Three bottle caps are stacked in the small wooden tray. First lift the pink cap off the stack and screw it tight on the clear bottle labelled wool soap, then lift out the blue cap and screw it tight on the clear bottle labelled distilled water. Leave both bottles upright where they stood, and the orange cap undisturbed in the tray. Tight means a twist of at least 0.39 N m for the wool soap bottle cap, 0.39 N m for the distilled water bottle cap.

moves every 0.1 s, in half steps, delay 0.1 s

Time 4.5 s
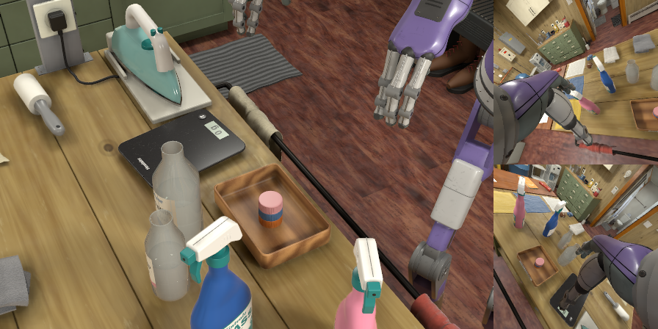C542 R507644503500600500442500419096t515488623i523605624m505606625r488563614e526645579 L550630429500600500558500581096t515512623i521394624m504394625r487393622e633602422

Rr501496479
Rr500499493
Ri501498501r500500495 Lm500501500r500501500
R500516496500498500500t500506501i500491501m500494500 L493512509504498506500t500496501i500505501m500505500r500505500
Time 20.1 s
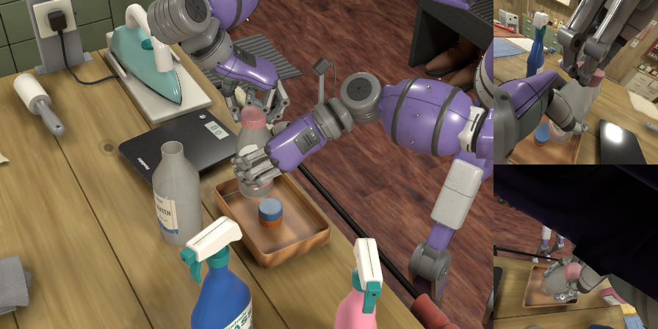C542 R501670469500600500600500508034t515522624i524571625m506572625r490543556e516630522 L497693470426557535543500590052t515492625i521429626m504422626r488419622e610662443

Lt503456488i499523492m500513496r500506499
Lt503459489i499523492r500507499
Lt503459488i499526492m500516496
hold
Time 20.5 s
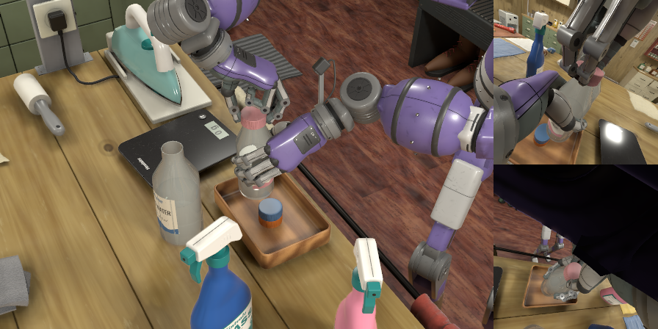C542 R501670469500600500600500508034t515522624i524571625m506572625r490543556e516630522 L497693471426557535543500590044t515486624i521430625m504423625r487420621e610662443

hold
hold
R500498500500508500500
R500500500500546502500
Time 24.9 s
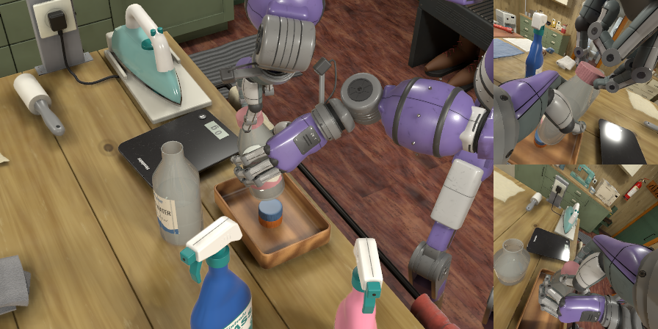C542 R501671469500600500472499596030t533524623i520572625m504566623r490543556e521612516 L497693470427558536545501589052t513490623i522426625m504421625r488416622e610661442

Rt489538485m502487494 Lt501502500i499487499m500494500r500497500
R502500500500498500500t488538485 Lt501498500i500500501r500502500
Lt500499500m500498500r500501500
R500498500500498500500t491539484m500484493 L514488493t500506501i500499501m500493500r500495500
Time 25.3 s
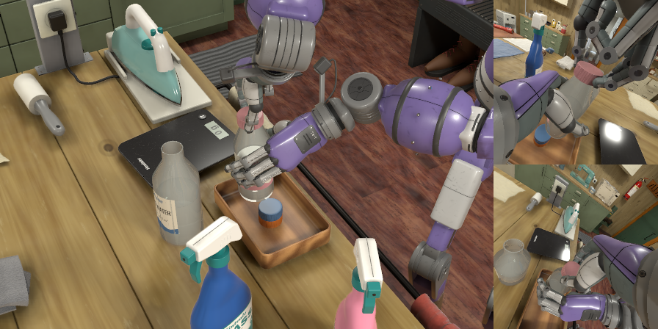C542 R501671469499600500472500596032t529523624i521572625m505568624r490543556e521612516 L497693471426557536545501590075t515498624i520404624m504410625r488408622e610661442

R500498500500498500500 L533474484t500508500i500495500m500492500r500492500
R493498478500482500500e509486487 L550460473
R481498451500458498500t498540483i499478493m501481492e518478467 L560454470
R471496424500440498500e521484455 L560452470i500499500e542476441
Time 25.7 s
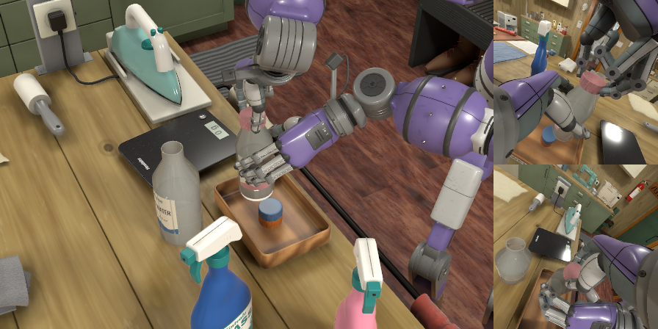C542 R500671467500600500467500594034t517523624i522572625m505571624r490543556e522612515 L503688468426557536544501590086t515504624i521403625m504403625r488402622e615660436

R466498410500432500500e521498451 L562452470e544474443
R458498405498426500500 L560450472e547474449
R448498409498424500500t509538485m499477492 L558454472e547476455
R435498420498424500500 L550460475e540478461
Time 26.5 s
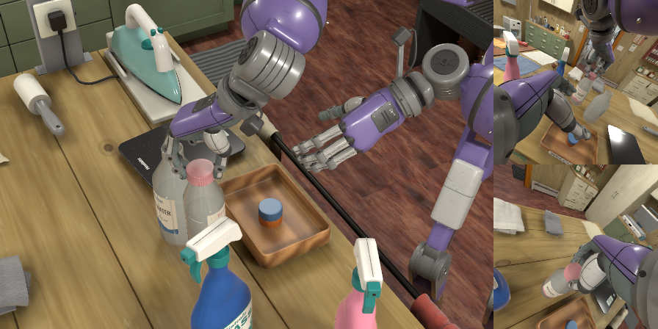C542 R478671435501600501402501522034t512523624i525570625m507573625r490543556e528614500 L525671458426557536544501590087t515504624i521402625m504402625r488401622e631652418

R442556472498456502500 L498502500
R463566482496472502500 L500500500
R484560493t508540483m498479491
R496544500498498500500
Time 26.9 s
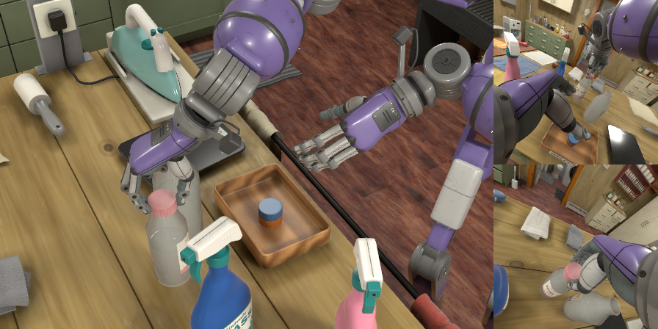C542 R466680428500600501401501489034t513522624i525570625m507572625r490543556e528625496 L525671458426557536545501590087t515504624i521402625m504402625r488401622e631652418

R500530502
R500514500
hold
hold
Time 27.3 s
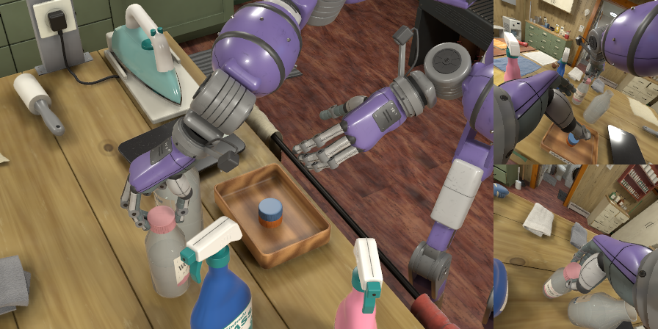C542 R465687428500600501401500488034t516522624i524571625m505571624r490543556e528628496 L525671458426557536545501590087t515504624i521402625m504402625r488401622e631651418

R500504500t503537487i497481495m501483494
Rt501518496i498491498m501492498
Rt500499500i501500500m499500500
Ri500501500m499501500
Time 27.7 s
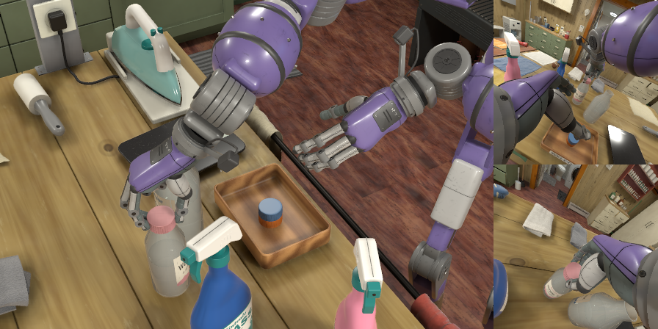C542 R465687428500600500401500488035t516522625i524571625m505571624r490543556e528628496 L525671458426557536545501590087t515504624i521402625m504402625r488401622e631652418

Rt501499500i500502500m500502500
Rt501499500i500502500m500502500
Rt501497500i500504500m500503500
Rt500492499i500507500m501509500r500498504
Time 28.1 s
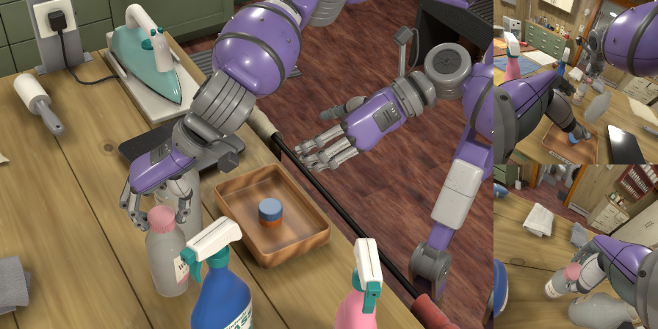C542 R465687428500600500401500488039t516519625i524573625m504573624r490543556e528629496 L525671458426557536545501590087t515504624i521402625m504402625r488401622e631652418

Rt499495500i500505500r500499505
Rt499498500i500502500m502505501r500499506
R500498500t499499500i500502500r500499506
R500486500t499496500i500505500m501504500 L499506486505500508500t500506500i500495500m500494500r500494500
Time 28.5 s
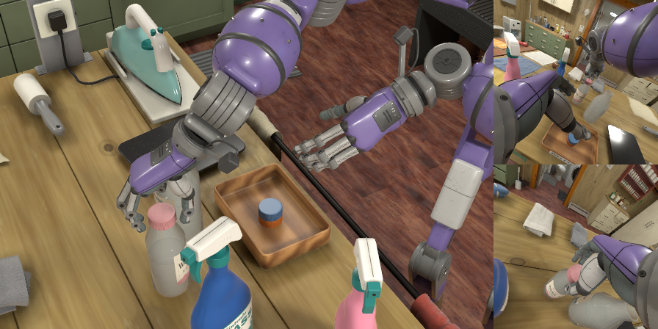C542 R465688428500600500401500488052t516513624i524579625m505582625r490542560e528629496 L525671458426557536545501590087t515504624i521402625m504402625r488401622e631652418

R500466500m500502500r500499503 L500512468509498515500t500508499i500493499m500492500r500493500
R506450504500492500500 L503516456511498519500i500494499m500493500r500494500
R513442511500480500500r500500501 L503516458511498519500
R528454528500468500500e465450578 L502512472509498515500
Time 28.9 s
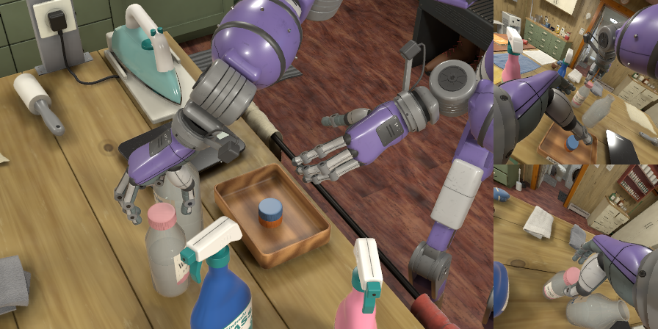C542 R466682428500600500401500486059t515510624i524583625m506585625r490540565e527625497 L525673452422549538544500590096t515512623i521395624m504395625r488394622e636657417

R545474543500458500500
R562492556500450498500
R574496563500440498500
R583500569500432498500e479500634
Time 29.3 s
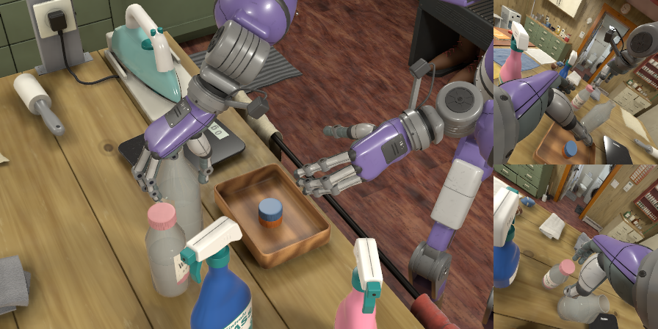C542 R472675434499600501407500463060t515509624i524584625m506584625r490540566e519617518 L525674449418542539543500590096t515512623i521394624m504394625r488393622e640661417

R585508571500428498500e488510629
R581520569500426498500e497522614 Le498492498
R576542565502424498500e503532600
R566558558500426498500 L500498498
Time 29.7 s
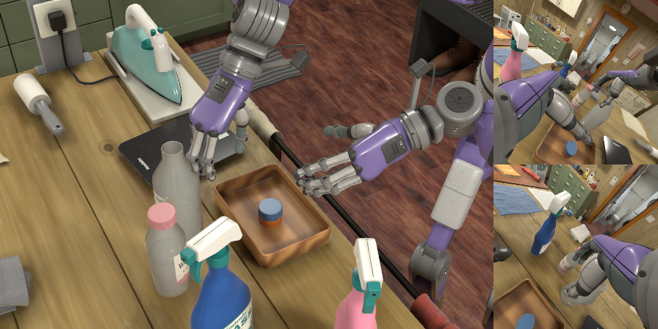C542 R491677450499600500439500421060t515509624i524584625m506584625r490540566e516619543 L525674449418542539543500590096t515512623i521394624m504394625r488393622e640661416

R557580548502428498500
R547590539500432498500
R534586530500436498500
R528580526500444498500
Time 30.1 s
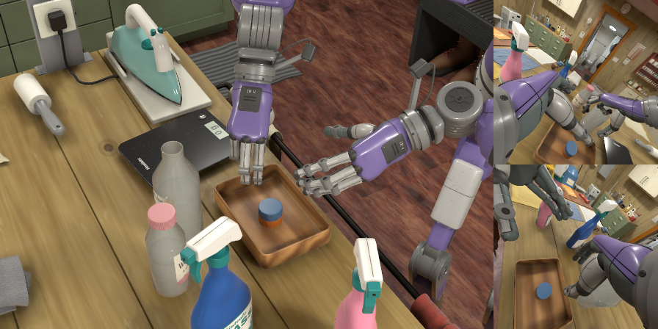C542 R503691460499600500485500401060t515509624i524584625m506584625r490540566e517627556 L525674449418542539543500590096t515512623i521394624m504394625r488393622e640660417

R521564519500464500500
R515546513500482500500
R509524507
hold
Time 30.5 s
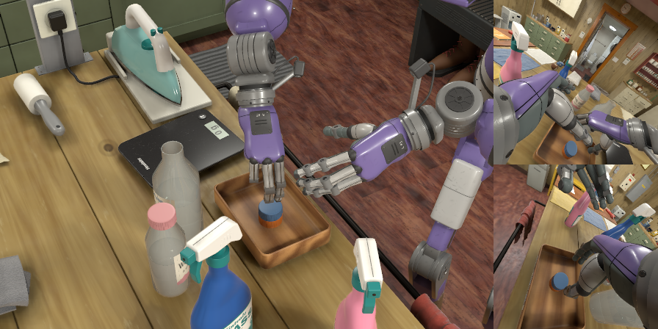C542 R508704464500600500514500401060t515509624i524584625m506584625r490540566e517632556 L525674449418542539543500590096t515512623i521394624m504394625r488393622e640660417

hold
R500526502500498500500t500501500i500499500m500499500
R500550502t500502500
R500562502500498500500t501508500i499496500m500496500r500500499e495512480
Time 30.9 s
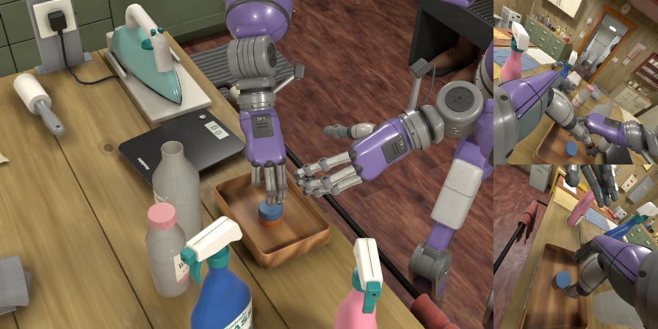C542 R508707465500600500515500401060t515509624i524584625m506584625r490540566e517633556 L525674449418542539543500590096t515512623i521394624m504394625r488393622e640660417

R498556500500498500500t500502500i500498500m500498500r500500501
R498546500t500505500i500497500m500497500r500499500
R500530500t500514498i500492499m500492498r500500498
R500516500t500503500i500498500m500498500r500500499
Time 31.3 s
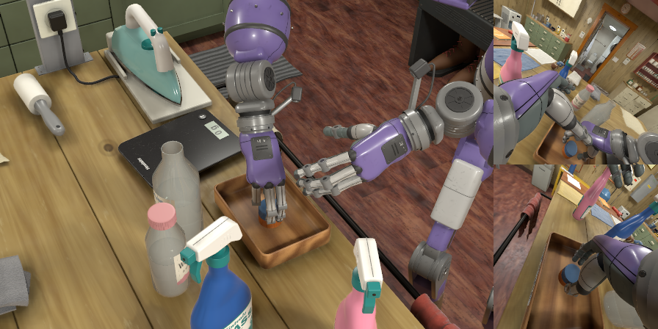C542 R508719465500600500516500401052t515514624i524581625m506581625r490540566e516636552 L525674449418542539543500590096t515512623i521394624m504394625r488393622e640660416

Rt500496500i500501500m500501500r500500501
Rt500491501i500504501
Rt500501500i500497500m500497500
Rt500505500i500495500
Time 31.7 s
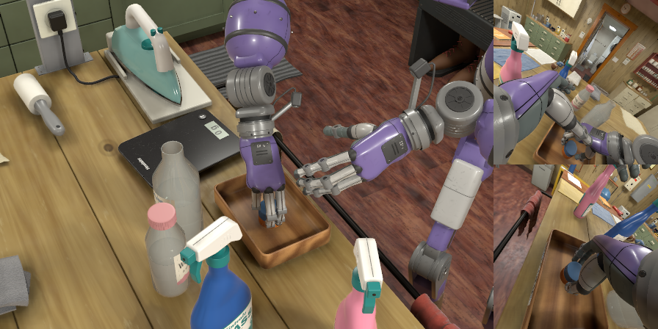C542 R508721465500600500516500401049t515515624i524579625m506579625r490540566e516637551 L525674449418542539543500590096t515512623i521394624m504394625r488393622e640660416

Ri500495500m500496500
Rt500505500i500495500m500496500
Rt500504500i500495500m500496500
Rt500499500i500499500m500496500
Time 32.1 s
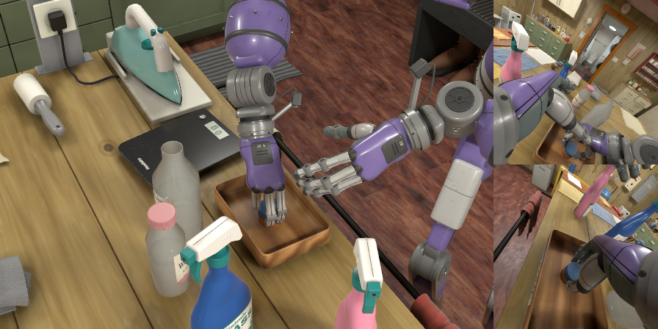C542 R508721465500600500516500401039t515520624i524574625m506574625r490540566e516637551 L525674449418542539543500590096t515512623i521394624m504394625r488393622e640660416

Rt500505499i499498500m500499500
Rt501515497i499494499m500495499r500500498
Rt502525493i499489497m500491497r500500497
Rt502526493i499487497m500489496
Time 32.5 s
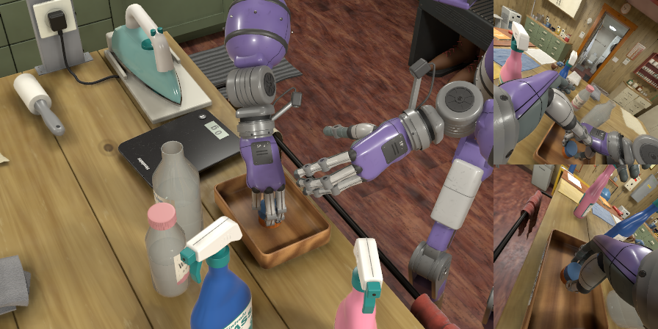C542 R508721465500600500516500401037t515522624i524573626m506573625r490540565e516637551 L525674449418542539543500590096t515512623i521394624m504394625r488393622e640660416

Rt502525493i498485497m500487496r500500497
Rr500500497
Ri498486497
Rr500500497
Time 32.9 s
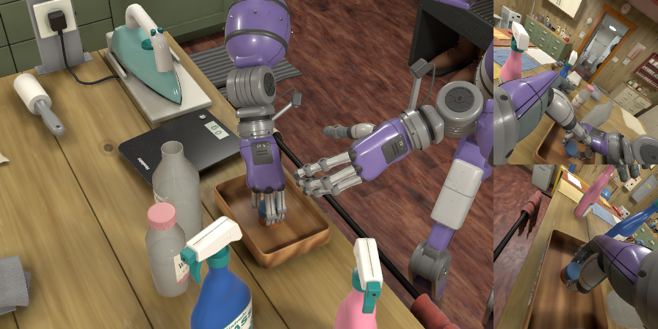C542 R508721465500600500516500401035t515522624i524572626m506572625r490540562e516637551 L525674449418542539543500590096t515512623i521394624m504394625r488393622e640660416

hold
R500496500r500501497
R498472500
R496444500
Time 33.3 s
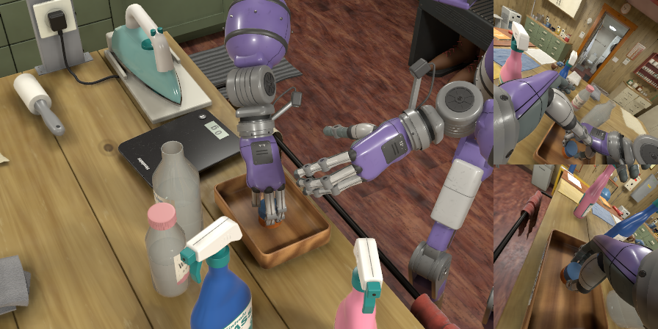C542 R508720465500600500516500401035t515522624i524572626m506572625r490541558e516636551 L525674449418542539543500590096t515512623i521394624m504394625r488393622e640660416

R488416499r500501498
R478402497
R468398494e503472510
R458400495r500502499e500472498
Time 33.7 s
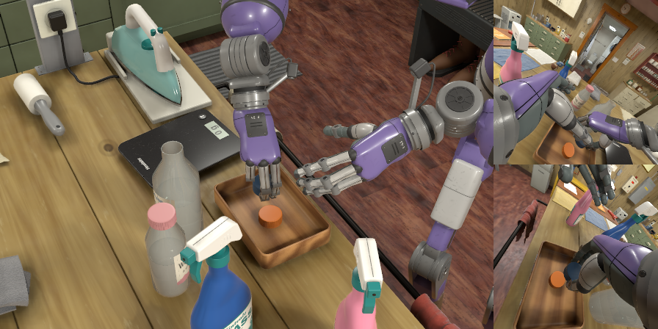C542 R505705465500600500516500401035t515522624i524572626m506572625r490542556e516633556 L525674449418542539543500590096t515512623i521394624m504394625r488393622e640660416

R453400493e499472492
R453400493e499476488
R451404493e499474482
R445410494e496474470
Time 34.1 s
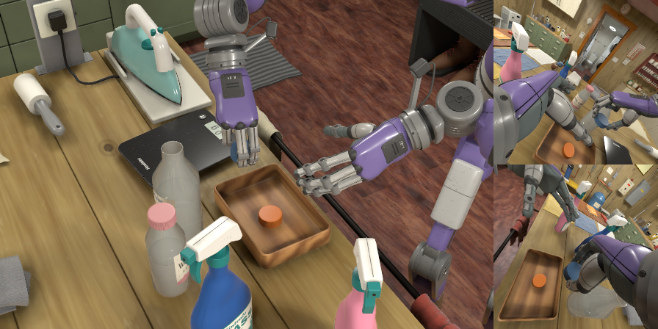C542 R495681463500600500516500401035t515522624i524572626m506572625r490544555e517627555 L525674449418542539543500590096t515512623i521394624m504394625r488393622e640660416

R431426490e495474454
R415444490
R411472488
R417496489
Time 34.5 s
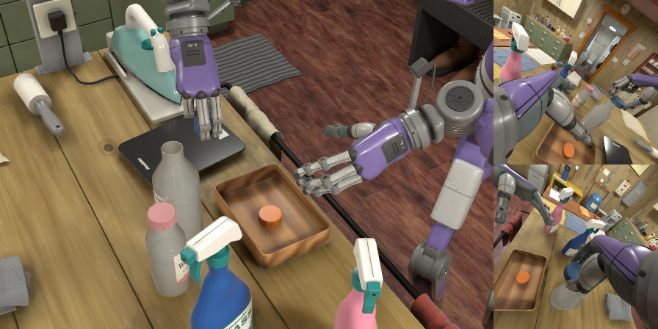C542 R483668462500600500516500401035t515522624i524572626m506572625r490544555e516622546 L525674449418542539543500590096t515512623i521394624m504394625r488393622e640660416

R433504492
R452504495
R474502498
hold
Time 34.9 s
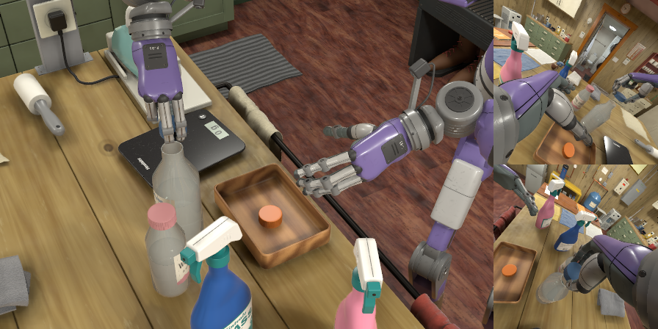C542 R468668459500600500516500401035t515522624i524572626m506572625r490544555e516623532 L525674449418542539543500590096t515512623i521394624m504394625r488393622e640660416

hold
R498500500
hold
L500500500
hold
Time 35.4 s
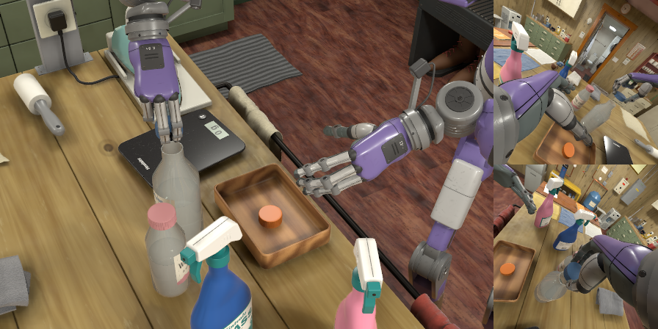C542 R467668460500600500516500401035t515522624i524572626m506572625r490544555e516623530 L525674449418542539543500590096t515512623i521394624m504394625r488393622e640660416

hold
R502518502
R502536502
R502538502
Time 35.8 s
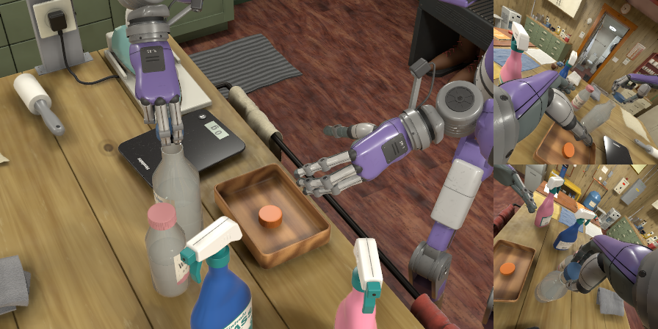C542 R468670460500600500516500401035t515522624i524572626m506572625r490544555e516624530 L525674449418542539543500590096t515512623i521394624m504394625r488393622e640660416

R500528500
R500516500
R500506500
hold
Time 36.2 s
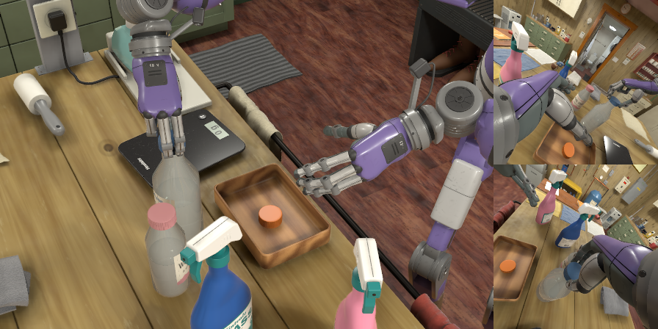C542 R468675460500600500516500401035t515522624i524572626m506572625r490544555e515627531 L525674449418542539543500590096t515512623i521394624m504394625r488393622e640660416

hold
R500502500
R500504500
R500504500
R500504500
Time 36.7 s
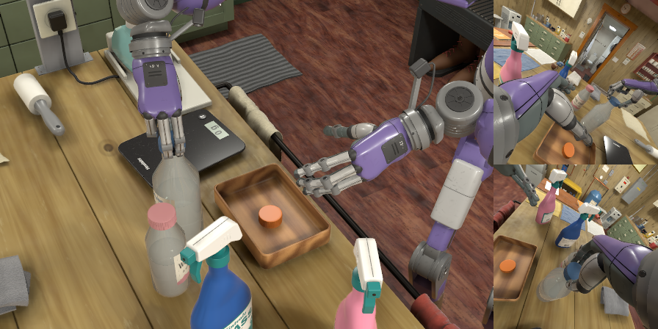C542 R468676460500600500516500401035t515522624i524572626m506572625r490544555e515627531 L525674449418542539543500590096t515512623i521394624m504394625r488393622e640660416

R500504500
R500506500
R500506500
R500508500
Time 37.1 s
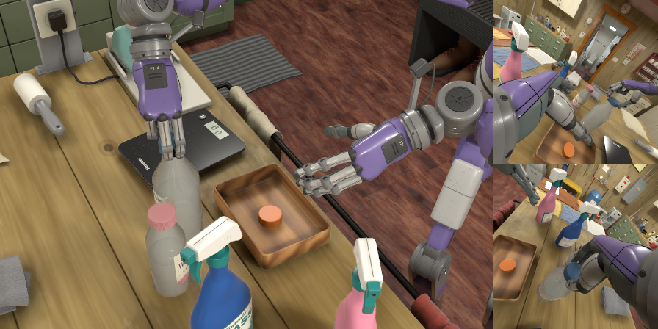C542 R468677460500600500516500401035t515522624i524572626m506572625r490544555e515627531 L525674449418542539543500590096t515512623i521394624m504394625r488393622e640660416

R500510500
R500512500
R500508500
R500504500
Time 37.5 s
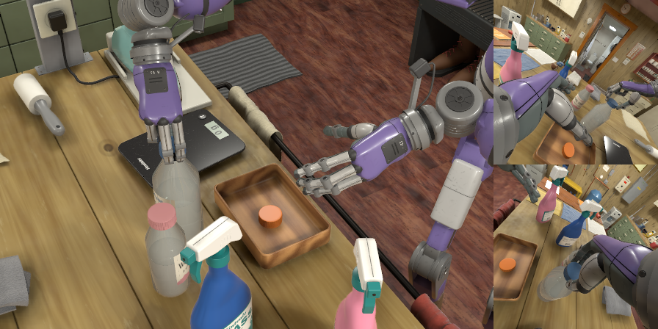C542 R468679460500600500516500401035t515522624i524572626m506572625r490544555e515628531 L525674449418542539543500590096t515512623i521394624m504394625r488393622e640660416

hold
hold
R500506500502514500500t502530490i498484495m500486495
R500510500502534500500t502532489i498483495e498488538
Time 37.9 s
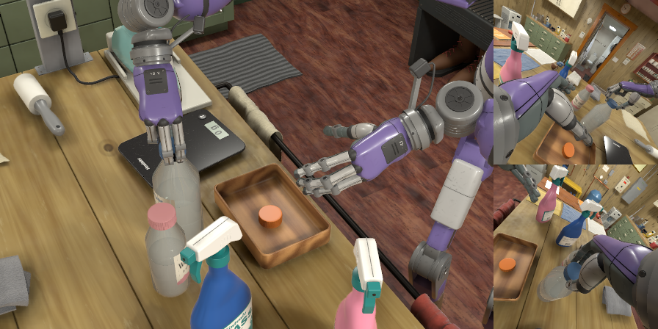C542 R468679460500600500516500401035t515522624i524571625m506572625r490544555e515629531 L525674449418542539543500590096t515512623i521394624m504394625r488393622e640660416

R500508502502558500500e500472554
R500508502502574500500i497485496e506462558
R500508502500582500500
R500508502500582500500
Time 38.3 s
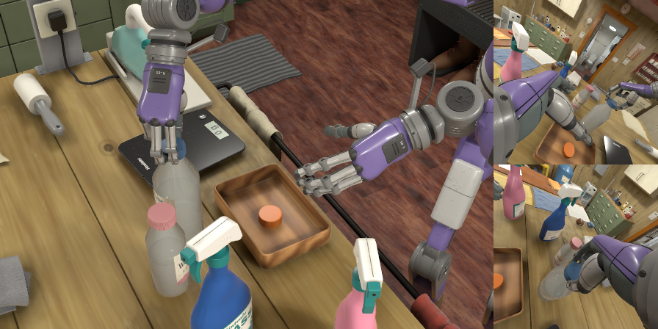C542 R468679460500600501473501404034t514522624i524571625m506572624r490544555e515623541 L525674449418542539543500590096t515512623i521394624m504394625r488393622e640660416

R498508500500580500500e505476508
R498508500500582500500t505532490i498484496e502492496
R498508500500590502500e497512482
R498508500502598502500e498508462
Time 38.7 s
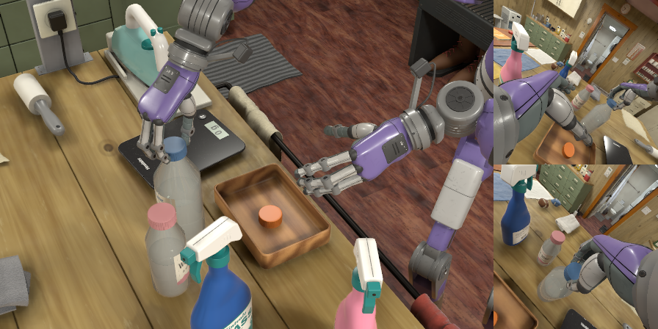C542 R468679460501600500430501428034t514522624i524571625m506572624r490544555e516618544 L525674449418542539543500590096t515512623i521394624m504394625r488393622e640660416

R496508500502606500500e500496434
R496508498500610500500e504490414
R498508500502614502500e511494397
R500506500502614502500e519500387
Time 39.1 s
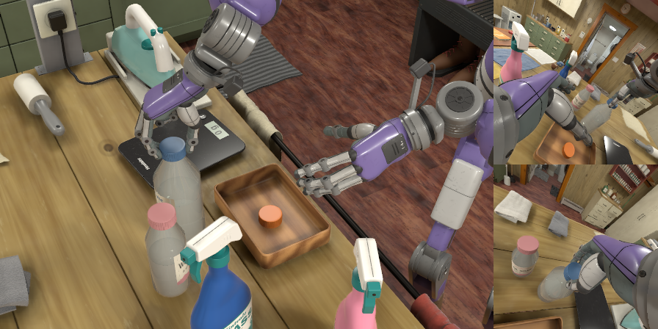C542 R468680460501600499400501503034t515522624i524571625m506571624r490544555e516618533 L525674449418542539543500590096t515512623i521394624m504394625r488393622e640660416

R498508500502600502500
R498508500502578500500
R500506500502548500500
hold
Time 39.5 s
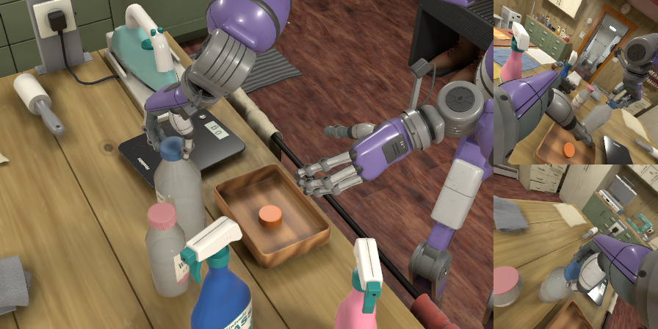C542 R468679460501600500422501562034t515522624i524571625m506572624r490544555e520619513 L525674449418542539543500590096t515512623i521394624m504394625r488393622e640660416

hold
hold
R498494500500498500500t505539484i497481494m499483494
R498480500500490500500t505541484i497480494m499482494
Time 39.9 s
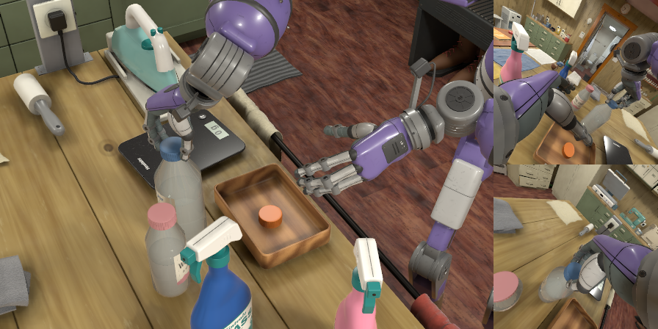C542 R468679460500600500424500565034t515522624i525571625m506572624r490544555e521620510 L525674449418542539543500590096t515512623i521394624m504394625r488393622e640660416

R498462500500464500500t505541483
R502448502500434500500i497479493e485464577
R510444503500414500500e484464597
R518444503500406500500e487472603
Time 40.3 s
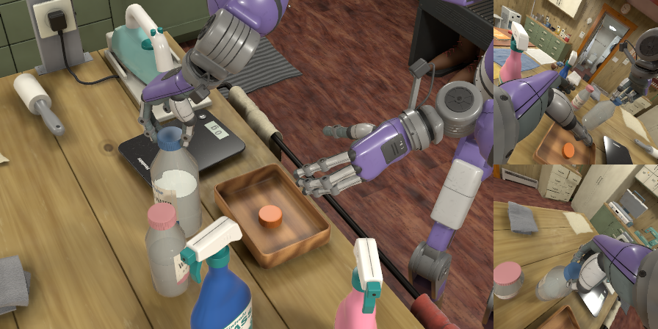C542 R468672460500600500407500538034t515523624i524571625m505572625r490544555e519616518 L525674449418542539543500590096t515512623i521394624m504394625r488393622e640660416

R528450502500402500500e493488609
R538462504500400498500e495506601
R548474505500394498500e498518596
R552486505498394498500e504520586
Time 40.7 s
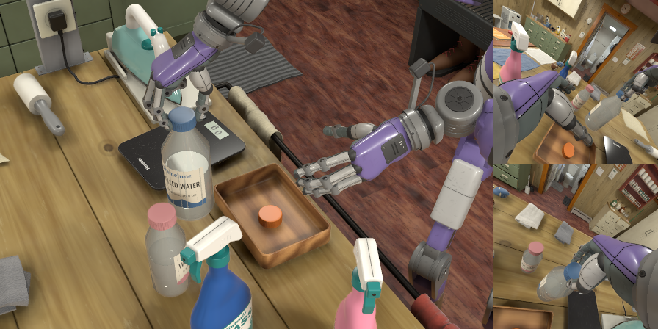C542 R473664460500600501403500477034t515523624i524571625m505572625r490544555e517614539 L525674449418542539543500590096t515512623i521394624m504394625r488393622e640660416

R555494506498392498500
R555496506500394498500
R552498505500394498500
R548498503500396498500 L498502502
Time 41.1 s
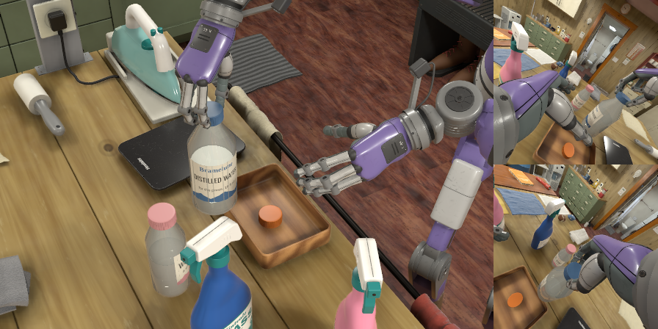C542 R485663462499600501454501411034t515523624i524571625m505572625r490544555e517619554 L525674449418542539543500590096t515512623i521394624m504394625r488393622e640660416

R542498503500400498500 L479512511
R538498502500404498500e494504472 L457524521
R530498502500410496500m501481492e493498458 L440532532
R524496500500422496500e493498450 L432534535
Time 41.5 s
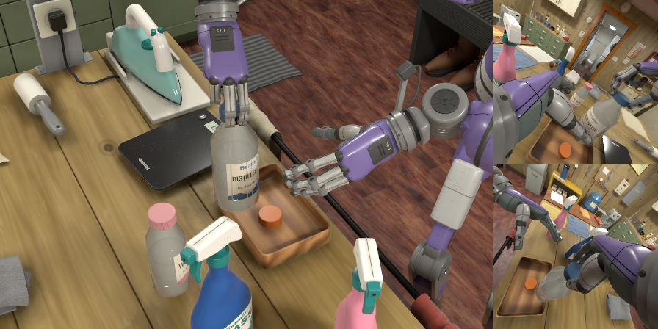C542 R494663463498600500521501402034t515523624i524571625m505572625r490544555e517622553 L519677452418542539543500590096t515512623i521394624m504394625r488393622e636662419

R518498499500450498500e496500466 L430538535
L430536535
L436534534e446508558
R500498502502500498500 L440532532t500497501i500502501m500503500r500503500e450504555
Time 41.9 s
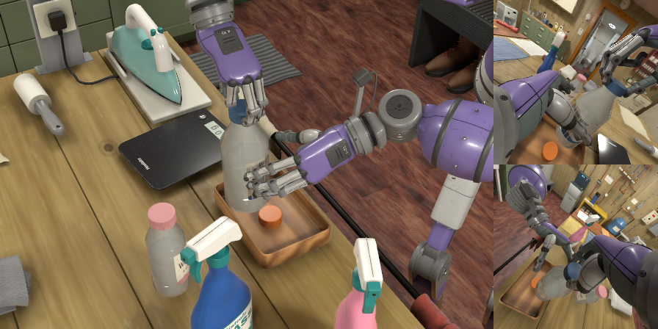C542 R496663463499600500549500413034t515523624i525571625m507572625r490544555e516621547 L504685459418542539543500590096t515512623i521394624m504394625r488393622e624666430

L452526525t500495501i500505501m500505500r500505500
L463522518t500496501
L481510509t500495501i500506501m500505500r500505500
Lt500494500i500505500m500505500r500505500
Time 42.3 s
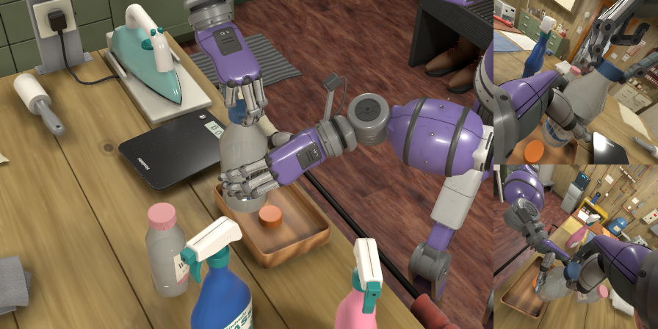C542 R496663463500600500549500413034t515523624i525571625m507572625r490544555e516621546 L495690463418542539543500590094t515508624i521399625m504399625r488398622e615667440

Lt500499500i500505500m500505500r500505500
Li500504500m500505500r500505500
R500498500 L500500500i500504500m500505500r500505500
Li500504500m500505500r500505500
